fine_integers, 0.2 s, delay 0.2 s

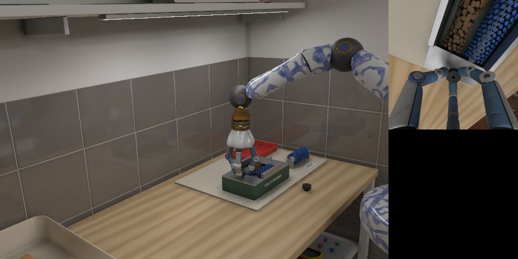R 604 120 88, 1 1 -100, -100 1 -1, 23, tips 0 -20 146, 17 9 145, -17 9 146. Base. Camera -127 1042 586, 69 -67 -28, -71 -70 -4
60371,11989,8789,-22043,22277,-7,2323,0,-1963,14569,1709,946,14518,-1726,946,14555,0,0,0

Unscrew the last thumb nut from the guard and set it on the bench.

60329,11897,8870,-27081,15776,15,862,0,-914,14110,495,-6,13820,-241,324,13764,-12,-8,-1
